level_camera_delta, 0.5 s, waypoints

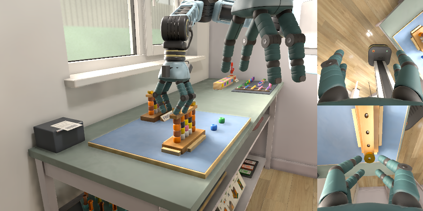R 36 190 668, -5 100 -7, 81 0 -58, 35, tips 18 -26 131, 19 25 131, -19 20 130, -19 -21 130. L 154 48 386, 0 100 0, -23 0 97, 112, tips 19 66 131, 19 -66 131, -19 -66 131, -19 66 131. Base. Camera 337, -1 26 97, 100 4 0

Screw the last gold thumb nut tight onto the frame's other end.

R519497500500362500501t501500500i500501500m500505501r500496501 L500500500 B500500500
